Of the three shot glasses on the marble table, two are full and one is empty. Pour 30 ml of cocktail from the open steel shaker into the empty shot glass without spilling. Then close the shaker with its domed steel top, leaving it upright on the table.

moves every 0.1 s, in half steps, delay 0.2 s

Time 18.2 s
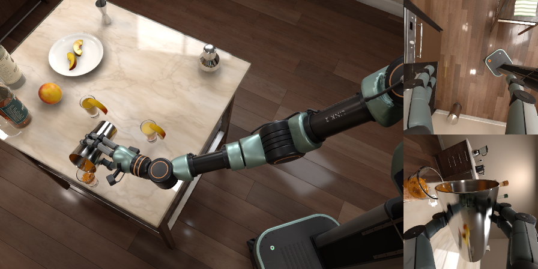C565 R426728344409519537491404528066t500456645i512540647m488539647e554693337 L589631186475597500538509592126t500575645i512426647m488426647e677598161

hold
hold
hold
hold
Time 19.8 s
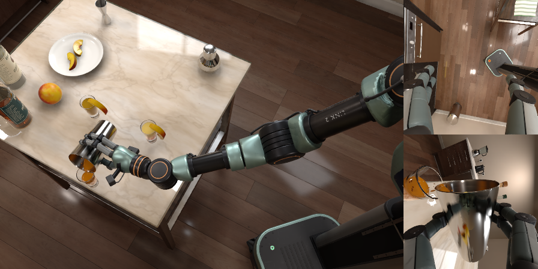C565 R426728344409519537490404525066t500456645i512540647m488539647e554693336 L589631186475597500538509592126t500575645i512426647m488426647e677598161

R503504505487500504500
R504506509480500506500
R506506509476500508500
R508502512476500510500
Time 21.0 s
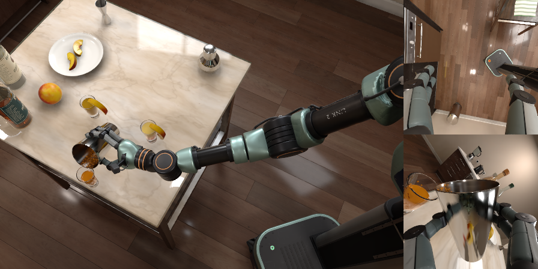C565 R427730347407519531501416553066t500456645i512540647m488539647e557695341 L589631186475597500538509592126t500575645i512426647m488426647e677598161

hold
R504496501
hold
hold
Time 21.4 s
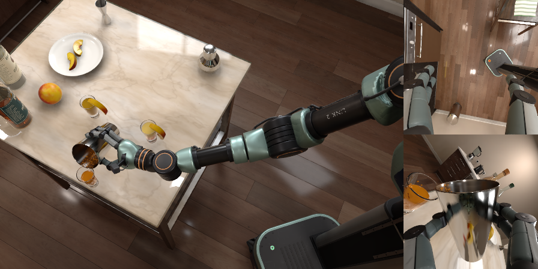C565 R427730347407519531501416554066t500456645i512540647m488539647e557695341 L589631186475597500538509592126t500575645i512426647m488426647e677597161

hold
hold
hold
hold
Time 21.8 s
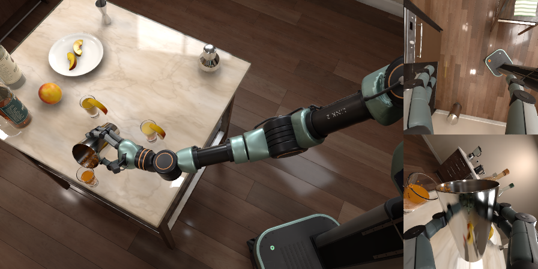C565 R427730347407519531501416554066t500456645i512540647m488539647e557695341 L589631186475597500538509592126t500575645i512426647m488426647e677597161

hold
hold
hold
hold
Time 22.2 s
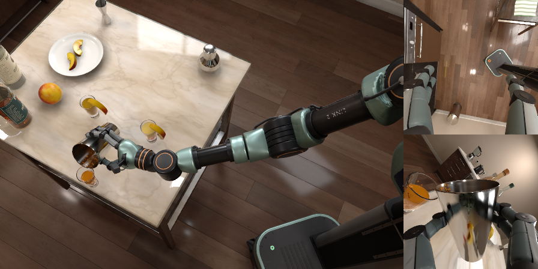C565 R427730347407519531501416554066t500456645i512540647m488539647e557695341 L589631186475597500538509592126t500575645i512426647m488426647e677598161

R511488508491502506500
R519478518482504511500
R523472527477506514500
R525468529474506517500
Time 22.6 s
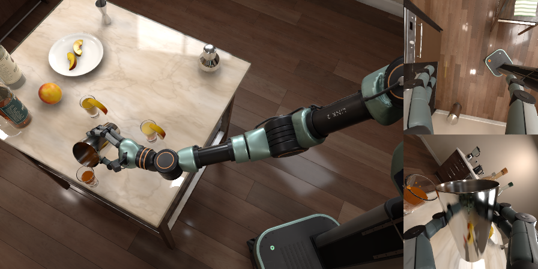C565 R428728348407518531504418557066t500456645i512540647m488539647e558696342 L589631186475597500538509592126t500575645i512426647m488426647e677597161

R526468534472506519500
R525468537472508519500
R527466540470508519500
R530466544470508519500
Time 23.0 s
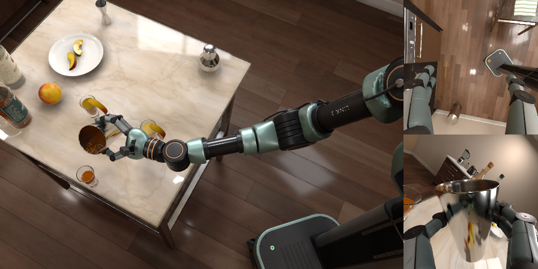C565 R433722355406513533516432572066t500456645i512540647m488539647e565699348 L590631186475597500538509592126t500575645i512426647m488426647e677598161

R531468551470508519500
R530470557470510519500
R530478565470510517500
R533490573470508517500
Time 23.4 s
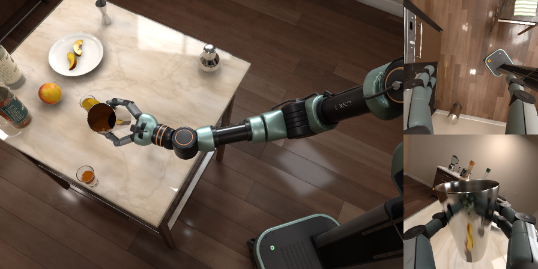C565 R439716365407508536529454584066t500456645i512540647m488539647e571700357 L589631186475597500538509592126t500575645i512426647m488426647e676597161

R536506578469508514500
R541522583469508512500
R547532584471508511500
R551538585476506510500
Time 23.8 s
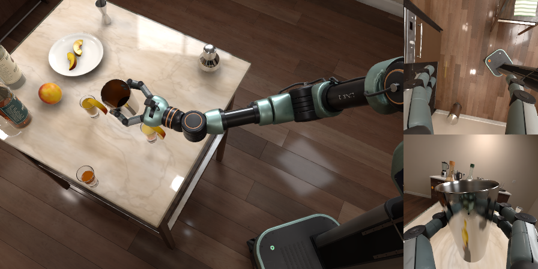C565 R446715381409506540538478590066t500456645i512540647m488539647e577699368 L590631186475597500538509592126t500575645i512426647m488426647e676597161

R552538581480506506500
R550538577485506503500
R548536570491506502500
R543532561496504501500
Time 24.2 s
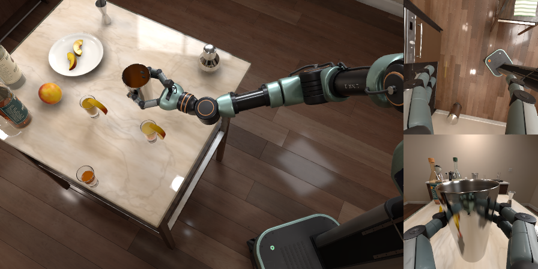C565 R457724399410508543543496590066t500456645i512540647m488539647e584695380 L590631186475597500538509592126t500575645i512426647m488426647e676597161

R538530554498502502500
R534528545498502502500
R528528536
R520526524500502500500
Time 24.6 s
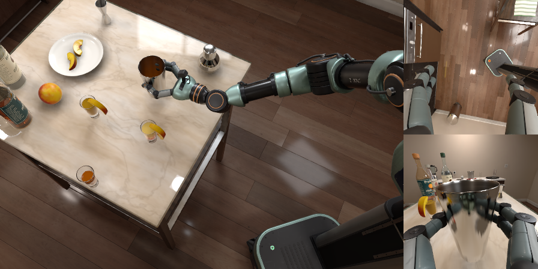C565 R466732412411508545545500589066t500456645i512540647m488539647e589692387 L589631186475597500538509592126t500575645i512426647m488426647e676597162

R510522510
R502516500
R501508496
R501502496t500526495i500477496m500478496
